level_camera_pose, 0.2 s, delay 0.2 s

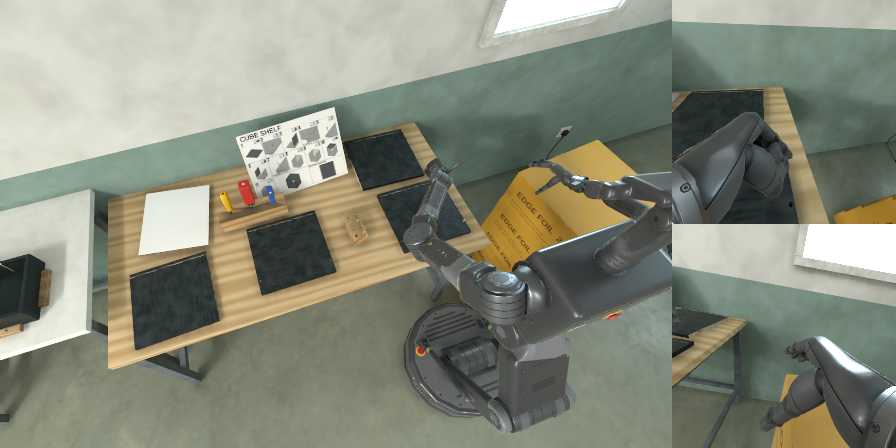R 800 1164 902, -56 79 24, -11 -36 93, 96, tips 15 -12 123, 21 106 124, 4 106 125, -13 107 122, -28 104 102. L 438 1172 950, 55 78 29, 43 3 -90, 0, tips 21 -44 80, 17 -48 124, 6 -44 75, -10 -40 66, -22 -38 60. Base. Camera 2033, -1 86 51, 100 2 0
R700791476444579524489464593096t500500500i500500500m500500500r500500500l500500500 L610793487555578529543503410000t500500500i500500500m500500500r500500500l500500500 B500500500

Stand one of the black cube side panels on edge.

R700793476443578525489462592096 L609793488556577530543503410000m500501500
